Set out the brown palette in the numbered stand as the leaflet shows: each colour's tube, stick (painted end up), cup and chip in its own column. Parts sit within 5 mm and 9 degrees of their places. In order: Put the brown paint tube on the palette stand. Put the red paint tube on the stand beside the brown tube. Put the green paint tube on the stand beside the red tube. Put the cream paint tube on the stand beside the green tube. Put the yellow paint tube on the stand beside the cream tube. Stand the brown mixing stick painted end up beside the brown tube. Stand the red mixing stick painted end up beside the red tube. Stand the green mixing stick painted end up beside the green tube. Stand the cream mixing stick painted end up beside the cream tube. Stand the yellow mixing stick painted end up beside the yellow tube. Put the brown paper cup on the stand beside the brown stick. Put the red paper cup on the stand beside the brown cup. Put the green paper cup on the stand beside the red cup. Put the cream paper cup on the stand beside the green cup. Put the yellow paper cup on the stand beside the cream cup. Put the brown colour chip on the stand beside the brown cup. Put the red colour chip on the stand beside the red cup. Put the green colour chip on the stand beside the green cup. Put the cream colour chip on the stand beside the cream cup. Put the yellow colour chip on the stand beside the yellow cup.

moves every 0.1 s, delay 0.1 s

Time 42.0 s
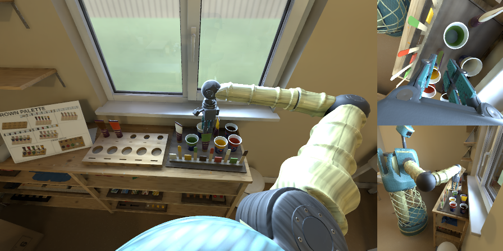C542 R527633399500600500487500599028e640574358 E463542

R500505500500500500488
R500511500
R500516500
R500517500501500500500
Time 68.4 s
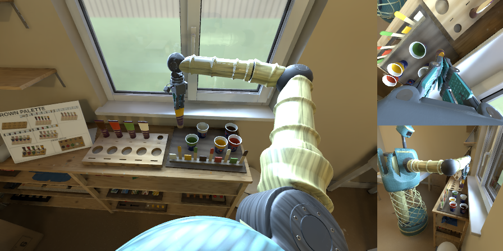C542 R486613423500600499455501589003e602558386 E463542

R474507496501519500500
R476507497500519500500
R478507498500519501500
R479506498501518501500
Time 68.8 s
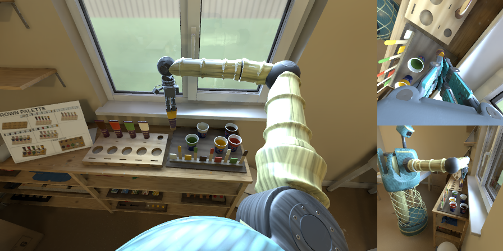C542 R477616422500600500478501598003e593557390 E463542

R479506497501516500500
R478507497500513500500
R472511497500507500500
R467516496e469505510
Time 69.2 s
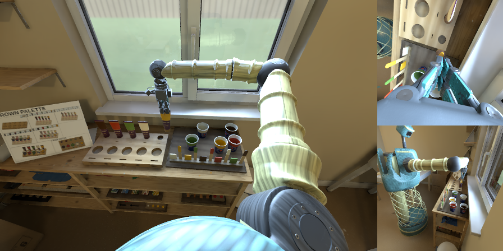C542 R466620422500600500504500600003e584556393 E463542

R469520496
R477521497
R488516498500500501500
R497511499
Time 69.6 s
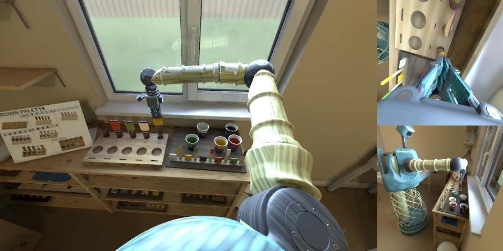C542 R454629420500600500504500600003e573558397 E463542

R500507499
R500505499
hold
hold
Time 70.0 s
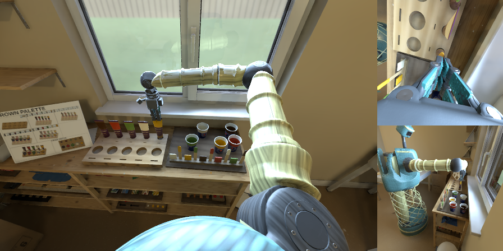C542 R454632420500600500504500600003e572559397 E463542

hold
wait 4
R499498499
hold
hold
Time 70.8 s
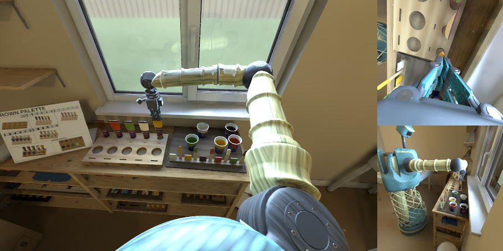C542 R454632420500600500504500600003e572559397 E463542

hold
R500505499
R499512499
R499516499
R499515500
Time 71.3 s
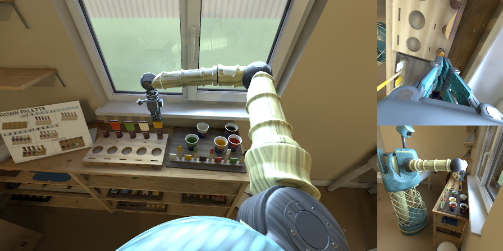C542 R454635420500600500504500600003e571560397 E463542

R500512499
R500507499
R499503499
hold
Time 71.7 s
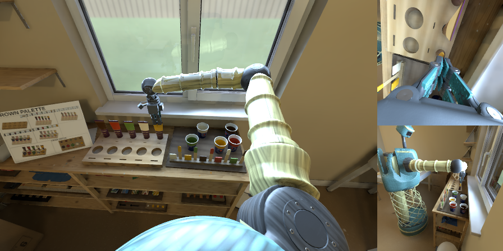C542 R454640420500600500504500600003e571562398 E463542

hold
hold
R500499499500500500514
hold
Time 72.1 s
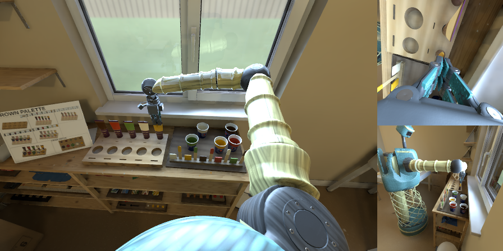C542 R454641420500600500504500600003e571562398 E463542

hold
hold
R500495500
R500487500
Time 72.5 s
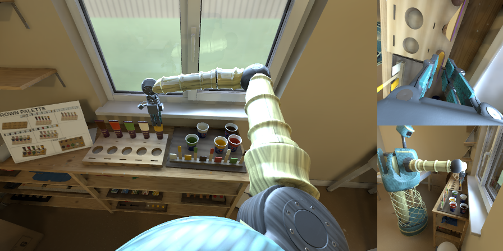C542 R454640420500600500504501600020e571562398 E463542

R504480498
R512477494
R525478489e526497493
R538483484e539501489
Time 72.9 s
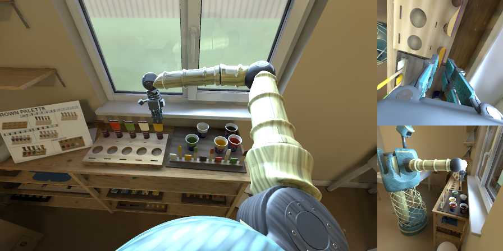C542 R457632418500600500504500600020e574559397 E463542

R547489481
R551492479500501500500
R551494478500501499516
R551495478
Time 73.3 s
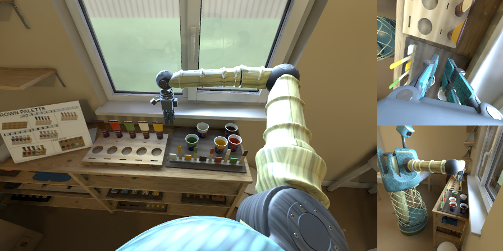C542 R478627410499600501505499600020e594560390 E463542

R551497479
R552498479499501500500
R552498479
R552498479
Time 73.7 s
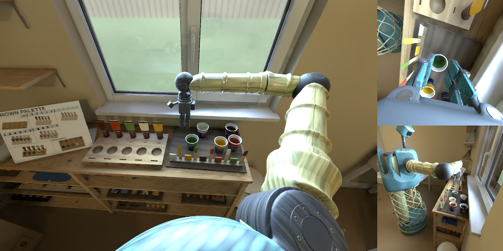C542 R500626402499600501506499600036e616563379 E463542

R551499478
R551500478
R552500478499501499500
R552500479
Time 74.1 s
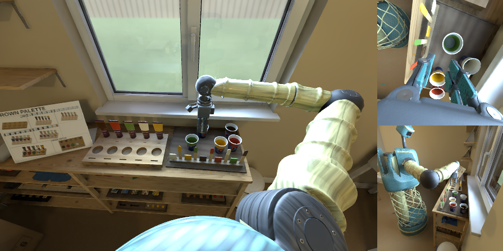C542 R522625393499600501506499600036e636571362 E463542

R551500479
R551501479e536523448
R552502478500501499500e533521444
R552503478
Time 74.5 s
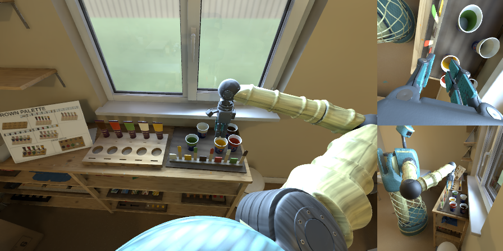C542 R541625385499600501507500600036e654582341 E463542

R552504478
R551505479
R548508480
R542511482
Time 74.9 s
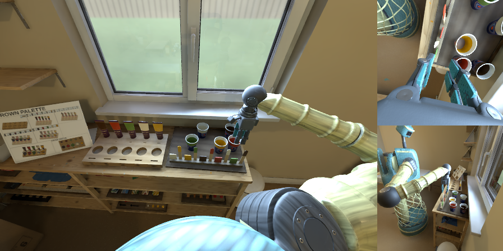C542 R566628375499600501508499600036e666593314 E463542

R532513487
R519513493
R508511497
R502508499
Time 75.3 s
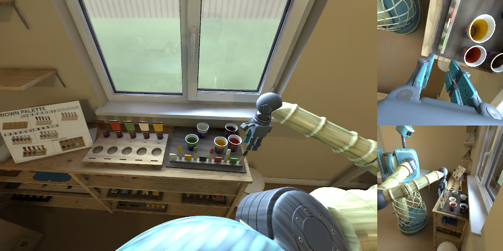C542 R578633371499600501508499600036e670598296 E463542

R500504499
hold
hold
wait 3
R500508501
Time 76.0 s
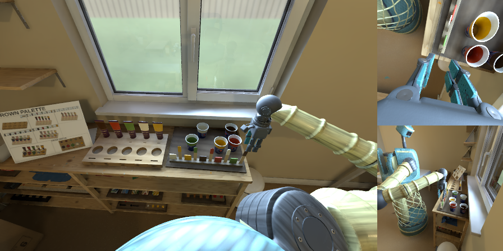C542 R579635371500600501508499600036e670599294 E463542

R500517503499501499500
R500523502
R500525501
R500520500
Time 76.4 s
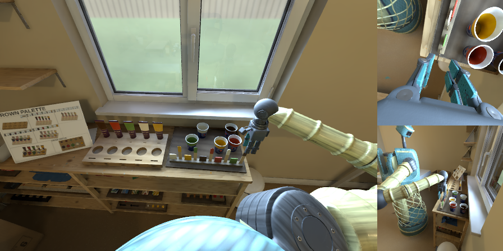C542 R579641371501600499509500600036e670598295 E463542

R500511499
R500504499
hold
R499500500
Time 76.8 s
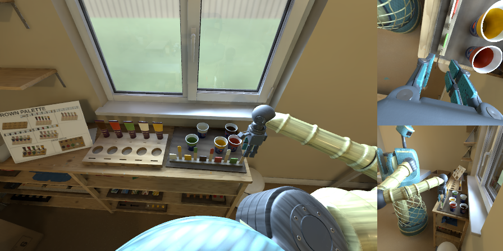C542 R579647372500600500509500600036e670598294 E463542

R499500500500500500464
hold
hold
hold
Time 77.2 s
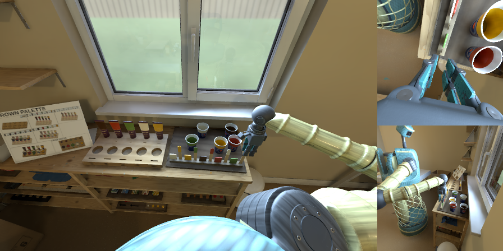C542 R579647372500600500509500600010e670598294 E463542

hold
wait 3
R500492500
R499483500
R498474500
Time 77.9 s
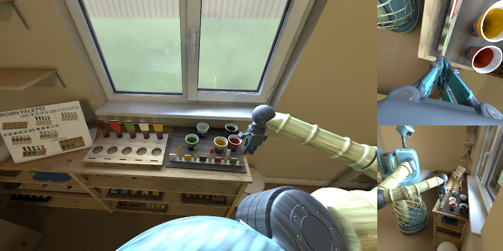C542 R579646372500600500509500600001e670598294 E463542

R497468500
R490461502
R481455503
R470457506
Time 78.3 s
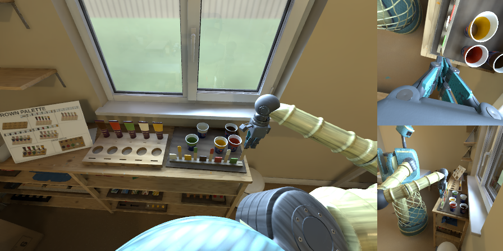C542 R577632372500600500509500600001e669598298 E463542

R461463508
R454471509
R450478509
R447485510
